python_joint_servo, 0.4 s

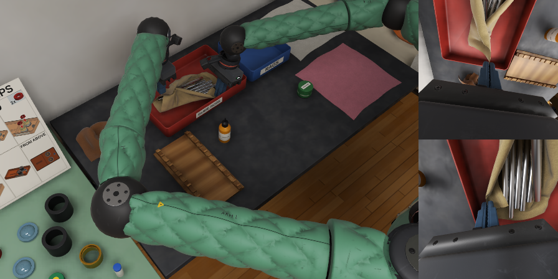R joints 82 24 -92 87 90 -70 -28, 843 56 23, 0 26 -97, 100 0 0, 2. L joints 89 42 -88 87 88 -90 -44, 889 245 136, 0 0 -100, -100 -1 0, 1. Torso joints 668. Base. Camera 106 683 1091, 46 -37 -81, -62 -78 0
right.servo_j([1.437, 0.418, -1.609, 1.516, 1.563, -1.227, -0.490])
right.gripper.move(0.002)
left.servo_j([1.546, 0.726, -1.537, 1.522, 1.541, -1.579, -0.770])
left.gripper.move(0.001)
torso.move(0.668)
base.move(0.000, 0.000, 0.000)

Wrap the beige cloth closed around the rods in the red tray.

right.servo_j([1.439, 0.421, -1.611, 1.527, 1.549, -1.218, -0.482])
right.gripper.move(0.000)
left.servo_j([1.546, 0.725, -1.536, 1.518, 1.543, -1.581, -0.773])
left.gripper.move(0.003)
